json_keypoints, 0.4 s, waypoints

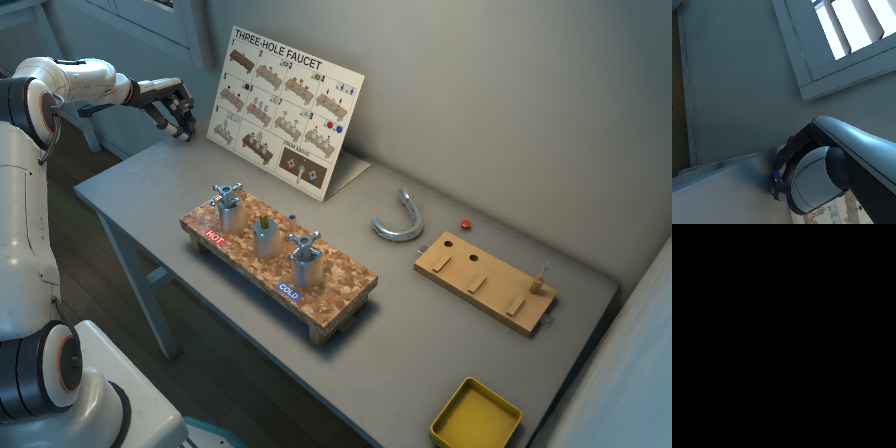R 672 535 26, 34 -34 -88, 82 56 10, 11, tips 20 47 177, 34 85 179, 9 73 176, -14 60 80, -31 59 72. Base. Camera 86 -519 777, 54 47 -70, 66 -76 -1
{"arm": {"points": [630.9, 576.1, 131.3, 659.1, 526.2, 24.8, 684.2, 543.4, 27.7], "thumb": [19.6, 47.3, 176.6], "index": [34.0, 85.4, 179.2], "middle": [8.7, 72.9, 175.6], "ring": [-14.1, 60.0, 79.6], "little": [-31.0, 58.9, 72.3]}, "base": [0.0, 0.0, 0.000]}

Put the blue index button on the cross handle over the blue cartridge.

{"arm": {"points": [631.2, 575.9, 129.7, 649.6, 519.2, 22.1, 693.6, 549.4, 27.1], "thumb": [20.6, 37.4, 176.5], "index": [33.8, 97.2, 178.5], "middle": [8.7, 91.9, 177.6], "ring": [-14.1, 58.0, 88.6], "little": [-30.0, 55.9, 80.3]}, "base": [-0.1, 0.0, 0.000]}
